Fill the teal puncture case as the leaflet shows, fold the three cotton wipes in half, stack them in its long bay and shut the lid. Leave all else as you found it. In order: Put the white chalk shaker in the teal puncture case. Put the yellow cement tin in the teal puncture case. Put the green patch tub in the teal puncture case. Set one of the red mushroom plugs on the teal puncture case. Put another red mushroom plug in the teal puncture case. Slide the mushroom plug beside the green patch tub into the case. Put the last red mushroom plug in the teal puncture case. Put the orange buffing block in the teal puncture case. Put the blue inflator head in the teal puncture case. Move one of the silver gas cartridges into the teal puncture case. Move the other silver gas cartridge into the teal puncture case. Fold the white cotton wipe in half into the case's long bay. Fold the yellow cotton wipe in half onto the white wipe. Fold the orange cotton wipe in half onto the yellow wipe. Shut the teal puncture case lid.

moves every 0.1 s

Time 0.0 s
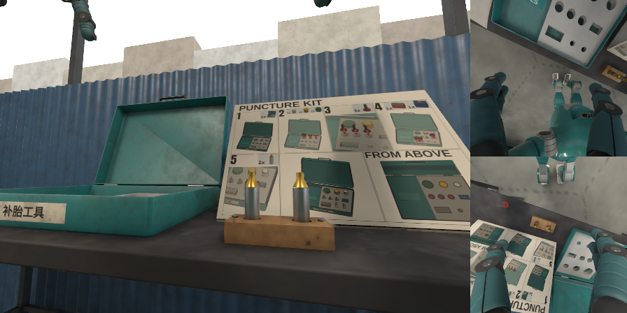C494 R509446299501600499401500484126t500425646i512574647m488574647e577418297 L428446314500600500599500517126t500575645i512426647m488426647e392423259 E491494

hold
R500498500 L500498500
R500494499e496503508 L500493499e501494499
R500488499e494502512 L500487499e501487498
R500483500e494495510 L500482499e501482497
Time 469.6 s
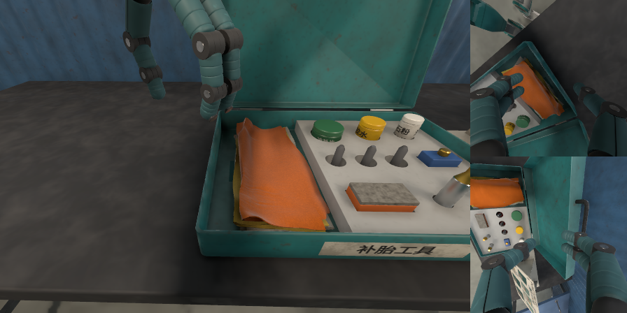C538 R547454351500595531501469595040t500471645i512528646m488528647e603433299 L485518301506600496422507562079t500549645i512452647m488453647e433434255 E474537

L470500493501514501500
L470500493501514501500
L470500494501515501500
L472500493501515501500
L471500493502514501500
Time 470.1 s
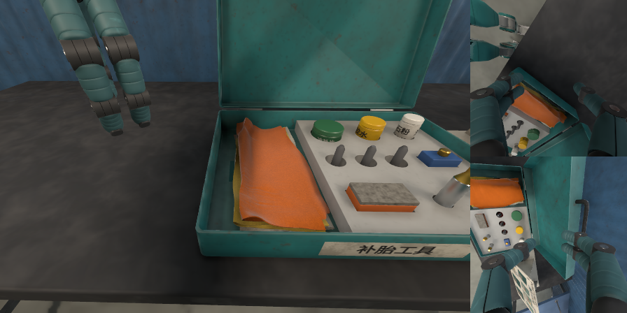C538 R547454351500595531501469595040t500471645i512528646m488528647e603433299 L469518297503600497442504581079t500549645i512452647m488453647e420434249 E474537

L471499493502514501500
L471500494501515501500
L471501494501515501500
L471500493501514501500
L472499493501514501500
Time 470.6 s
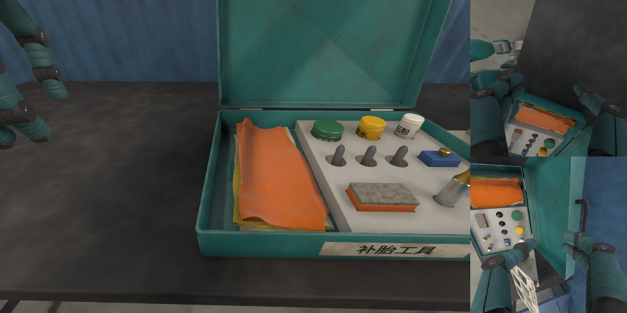C538 R547454351500595531501469595040t500471645i512528646m488528647e603433299 L453518293501600499466501594079t500549645i512452647m488453647e408434240 E474537

L478500495501511501500
L486501497500507501500
L494500498
hold
hold
hold
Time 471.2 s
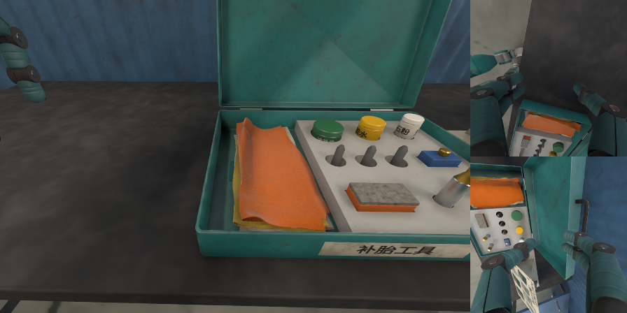C538 R547454351500595531501469595040t500471645i512528646m488528647e603433299 L448518291500600499475501597079t500549645i512452647m488453647e404435237 E474537

R500501508
R500501517501500500500
R500502525
R500502530501500500500
R500503533502500499500
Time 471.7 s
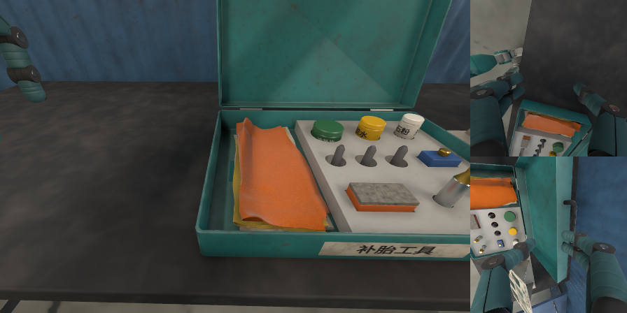C538 R547454361500595532501468595040t500471645i512528646m488528647e599434302 L448518291500600499475501597079t500549645i512452647m488453647e404435237 E474537

R500503531
R500502524502500500500
R500501516
R500500507 L500500500
hold
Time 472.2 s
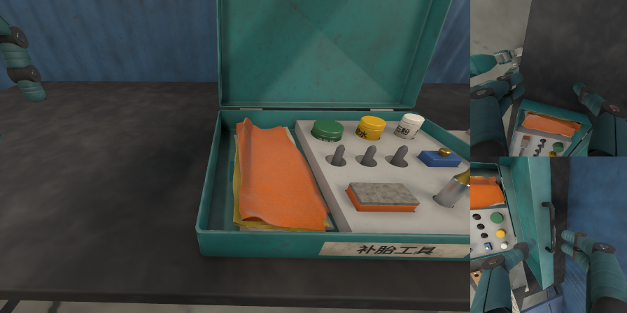C538 R547455372500594534501466594040t500471645i512528646m488528647e593435305 L448518292500600499475501597079t500549645i512452647m488453647e404435237 E474537

R500500500
hold
Rt500503500i500496500m500496500
R500502502498500500500t500504500i500495500m500495500
R500505505497500500500t500504500m500495500
R500508508495500500500t500504500i500496500m500495500
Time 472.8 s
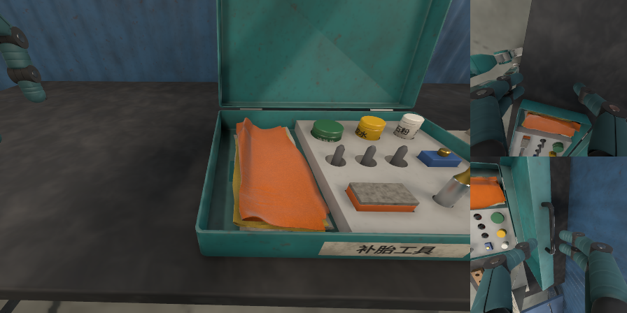C538 R547456373500595532501468595033t500475645i512524646m488524647e592435306 L448518292500600499475501597079t500549645i512452647m488453647e404435237 E474537

R501510509493500500500t500504500i500496500m500496500
R501510509493500500500i500498499m500497499
R501510509494500500500t500512496i500490497m500490497
R501512506t500503499i500497499m500497499
R500513504499500500500t500512495i500490497m500490497
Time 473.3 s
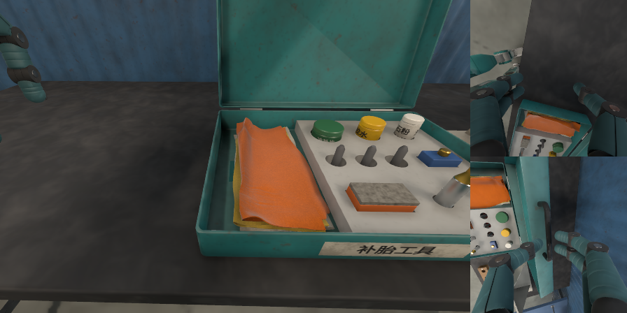C538 R547462377500598521501479598015t500484643i512516645m488516645e585437309 L448518292500600499475501597079t500549645i512452647m488453647e404435237 E474537

R500513503t500495503i500504502m500504502
R500512503i500504502m500505502
R500510503t500492503
R500506502
hold
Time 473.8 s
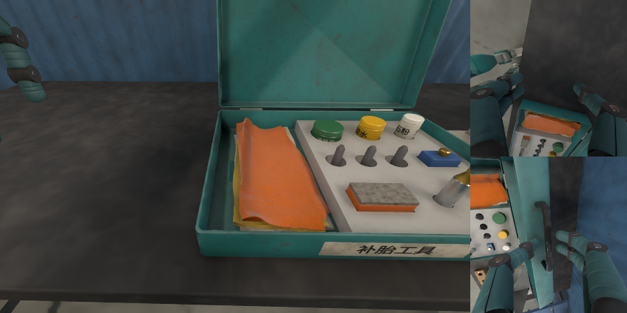C538 R547468379500598521501479598023t500479645i512519646m488519647e586439309 L448518292500600499475501597079t500549645i512452647m488453647e404435237 E474537

R500501500
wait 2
Rt500503500i500496500m500496500
Rt500504500m500495500
Ri500495500m500495500
Rt500504500i500495500m500495500
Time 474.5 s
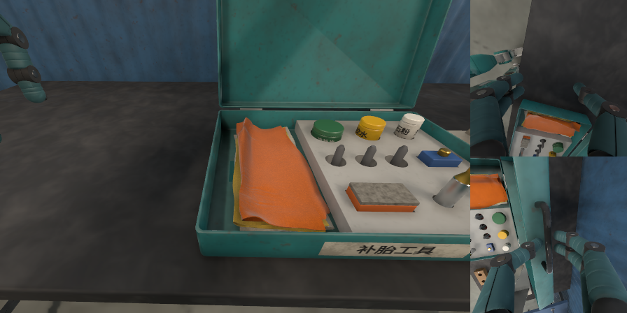C538 R547468379500598521501479598016t500483645i512515646m488515647e586439309 L448518292500600499475501597079t500549645i512452647m488453647e404435237 E474537

Rt500504500i500495500m500495500
Ri500495500m500495500
Rt500504500
Rt500501500i500499500
Rt500505498i500496498m500495498
Rt500501500i500499500m500498500
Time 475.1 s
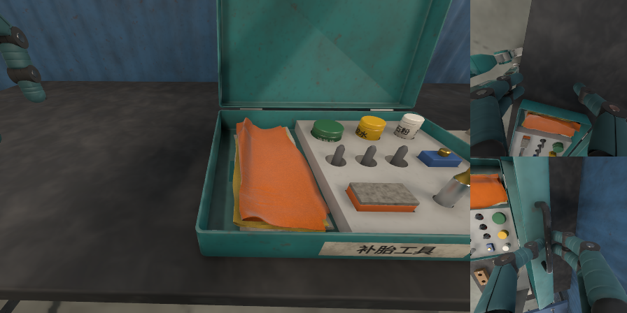C538 R547468379500598521501479598005t500488645i512510646m488509646e586439309 L448518292500600499475501597079t500549645i512452647m488453647e404435237 E474537

Rt500505498i500496498m500496498
Rt500508497i500493498m500494498
Rt500499500i500500501m500501500
Rt500503499i500498499m500498499
Rt500497502i500505502m500506502
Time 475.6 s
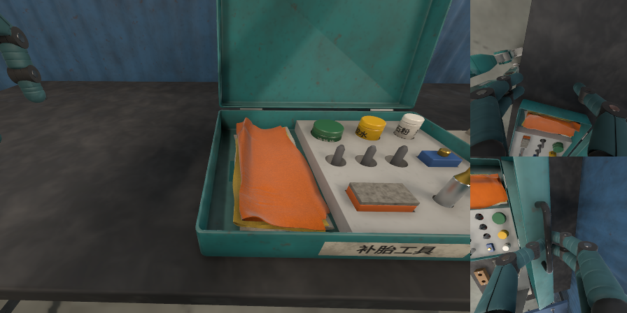C538 R547468379500598521501479598000t500491644i512506645m488506645e586439309 L448518292500600499475501597079t500549645i512452647m488453647e404435237 E474537

Rt500497502m500504501
Rt500497503
Rt500499501
R500498497
R500497494t500501499e504495497
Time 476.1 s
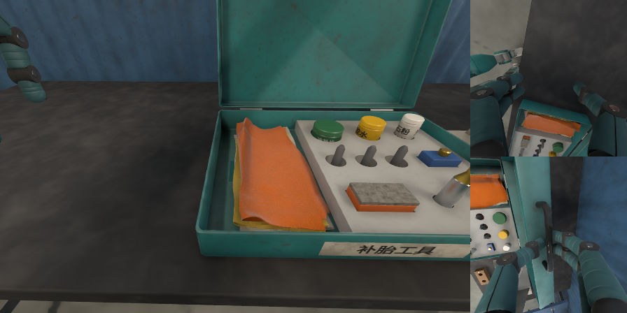C538 R547468378500598521501479598005t500488646i512510647m488510646e587439309 L448518292500600499475501597079t500549645i512452647m488453647e404435237 E474537

R500497492
R500497491m500499500
R500497489501500500500i500498499
R500496488
R500497487
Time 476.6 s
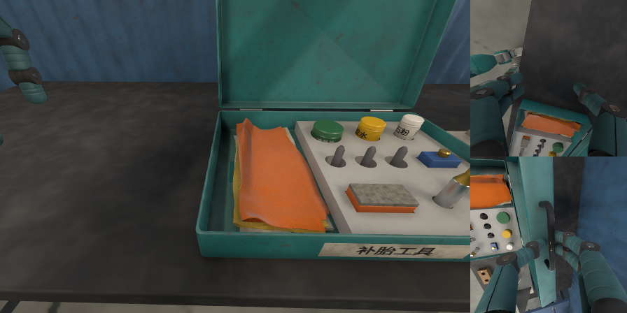C538 R547467373500597522501478597006t500489645i512511647m488512647e591438307 L448518292500600499475501597079t500549645i512452647m488453647e404435237 E474537

R500497486501500500500i500497499m500497499
R500497487
R500498488m500496499
R500498489500500500500
R500498489i500497498
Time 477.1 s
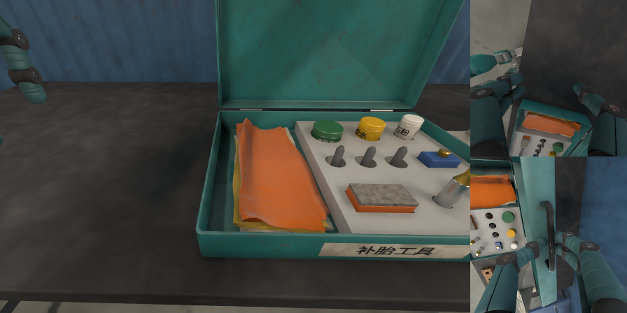C538 R547465366500597524501476597004t500489645i512510647m488510647e596438305 L448518292500600499475501597079t500549645i512452647m488453647e404435236 E474537

R500498490501500500500
R500498493
R500499496
Ri500498500
hold
hold
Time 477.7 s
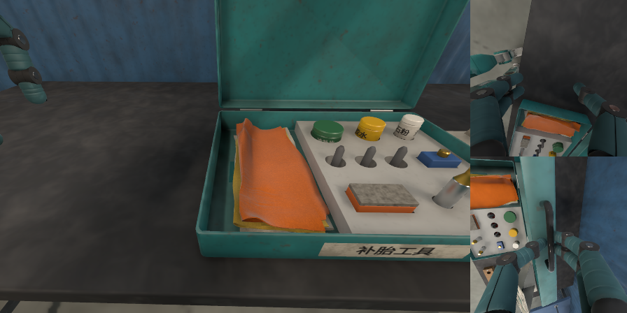C538 R547465364500597524501476597003t500489645i512509646m488509647e598438304 L448518292500600499475501597079t500549645i512452647m488453647e404435236 E474537

R500499494
R499499488m500499499
R500499485501500500500i500499499
R500499483
R500499481501500500500i500499500
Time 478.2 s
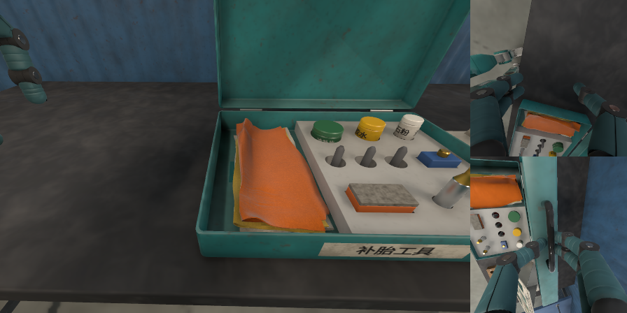C538 R547465357500597526501474597004t500489645i512509646m488509646e602438302 L448518292500600499475501597079t500549645i512452647m488453647e404435237 E474537

R499500480501500500500i500499500m500499500
R500500478502500500500m500499500
R500501477i500499500m500499500
R500502476501500500500m500499500
R500502475501500500500
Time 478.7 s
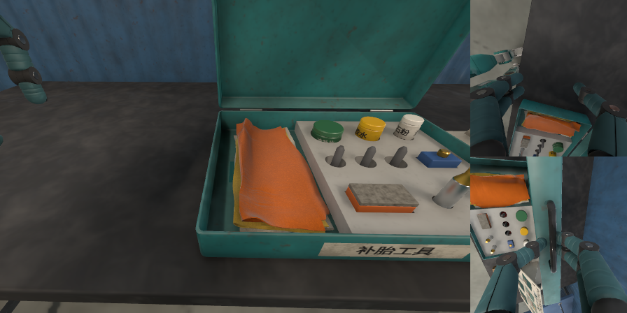C538 R547465345500596529501471596004t500489645i512510647m488510647e608438298 L448518292500600499475501597079t500549645i512452647m488453647e404435237 E474537

R500503475502500500500
R500504475i500500499
R499505475501500500500m500500499
R499505476501500500500e509496491
R500506477501500500500
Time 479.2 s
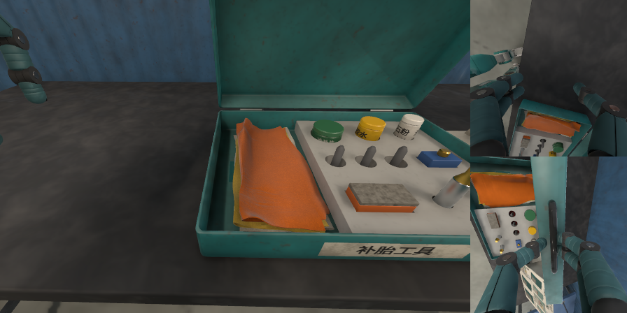C538 R547467332501595532501468595004t500489645i512510646m488510646e614436293 L448518291500600499475501597079t500549645i512452647m488453647e404435237 E474537

R500506478501500500500
R500506479502500500500
R500507481i500500501m500500501
R500507483
R500506485501500500500
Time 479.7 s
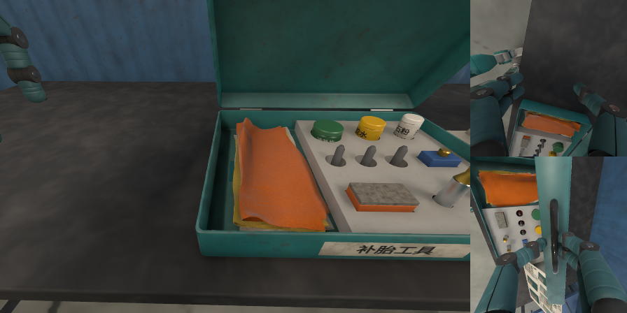C538 R547471321501594534501466594005t500489645i512510647m488510647e617436289 L448518292500600499475501597079t500549645i512452647m488453647e404435237 E474537

R499506487
R500505489
R500503494
R500501498
hold
